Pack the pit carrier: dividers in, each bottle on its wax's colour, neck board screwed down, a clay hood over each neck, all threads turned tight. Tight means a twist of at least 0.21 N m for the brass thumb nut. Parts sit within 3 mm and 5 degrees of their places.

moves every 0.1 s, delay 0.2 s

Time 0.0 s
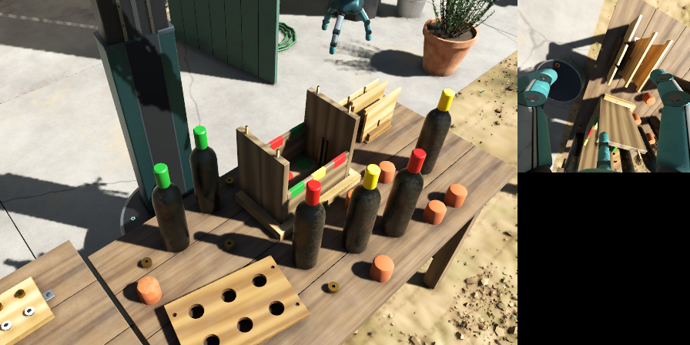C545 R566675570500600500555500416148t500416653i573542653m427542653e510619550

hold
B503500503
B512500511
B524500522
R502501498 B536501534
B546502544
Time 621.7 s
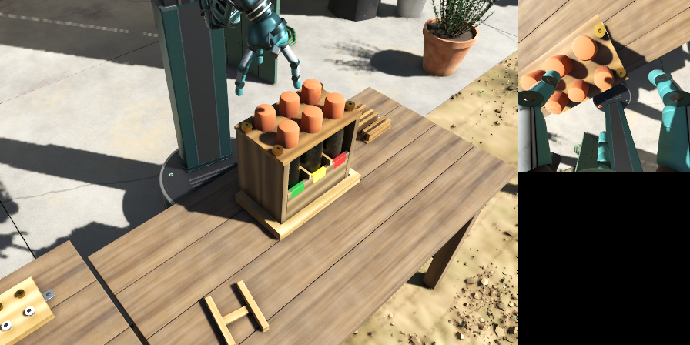C545 R505652481500600500405500533148t500419653i573542653m427542653e476636536

hold
Rt500501500
hold
hold
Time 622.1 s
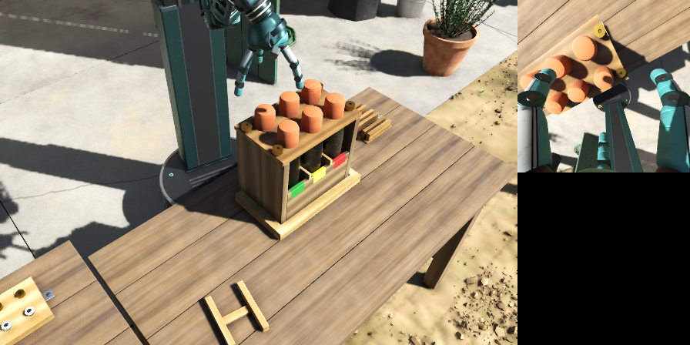C545 R505652481500600500405500533148t500415652i573542653m426542653e476636536

hold
hold
hold
hold
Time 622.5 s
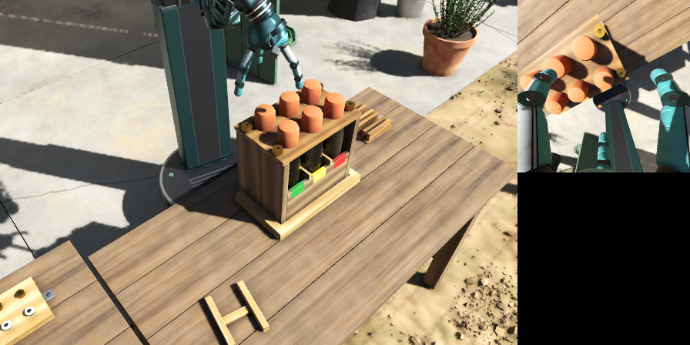C545 R505652481500600500405500533148t500416653i573542653m426542653e476636536

hold
hold
hold
hold
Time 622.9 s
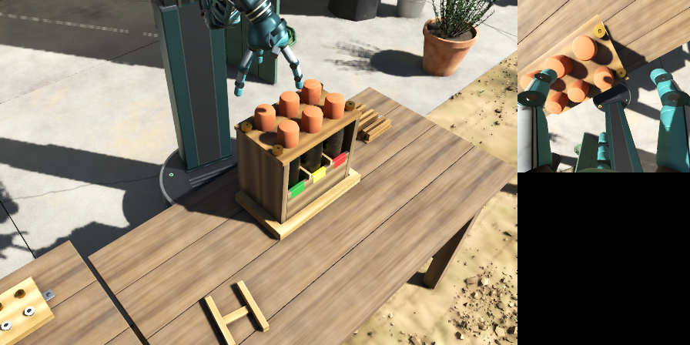C545 R505652481500600500405500533148t500416653i573542653m426542653e476636536

done
